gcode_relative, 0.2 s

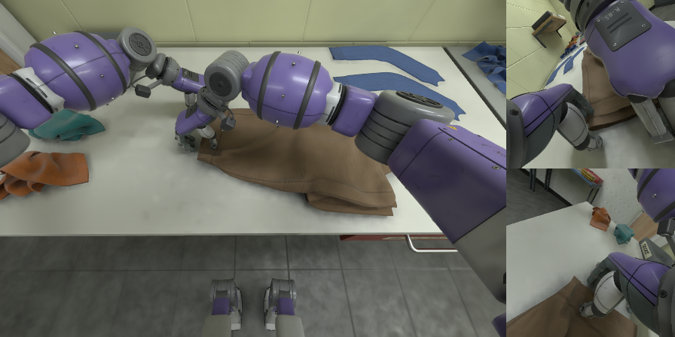R 460 138 817, 0 -6 -100, 0 100 -6, 42, tips 15 18 125, 21 75 125, 4 75 125, -12 76 122. L 579 130 817, 2 -7 -100, -18 98 -8, 46, tips 15 -16 124, 21 -77 125, 4 -77 125, -12 -78 121. Base. Head 0 62. Camera 162 0 1251, 47 0 -88, 0 -100 0

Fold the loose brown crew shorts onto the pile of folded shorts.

T1 G91 G1 X-0.3 Y-2.4 Z0.7 A-0.6 B-0.1 C0.0 S32.0
T1 M100 (thumb) 0.0 3.1 0.2
T1 M100 (index) 0.0 -3.0 0.0
T1 M100 (middle) 0.0 -2.0 0.0
T1 M100 (ring) 0.0 -2.0 0.0
T2 G91 G1 X0.1 Y-2.4 Z0.1 A-0.3 B-0.2 C0.0 S36.7
T2 M100 (thumb) 0.0 -2.0 0.0
T2 M100 (index) 0.0 1.8 0.0
T2 M100 (middle) 0.0 2.0 0.0
T2 M100 (ring) 0.0 3.3 0.0
